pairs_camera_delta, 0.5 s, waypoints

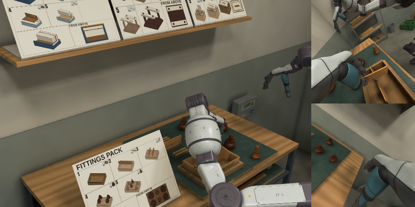R 666 -72 1961, -3 90 43, -65 -34 68, 119, tips 21 -14 152, 30 130 154, 6 130 155. L 274 174 1701, -3 90 44, -74 28 -61, 0, tips 22 -46 153, 32 -65 153, 6 -64 151. Base. Camera 1026, 3 -90 -43

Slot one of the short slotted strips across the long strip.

R: position x=+0 y=+0 z=+0 | L: position x=+0 y=+4 z=+2 rotation rx=-0.4 ry=+1.3 rz=+0.1 thumb thumb_x=+2 thumb_y=-28 thumb_z=-11 index index_x=-3 index_y=+15 index_z=-8 middle middle_x=+1 middle_y=+10 middle_z=-5 | base forward=+0 left=+0 turn_left=+0.0
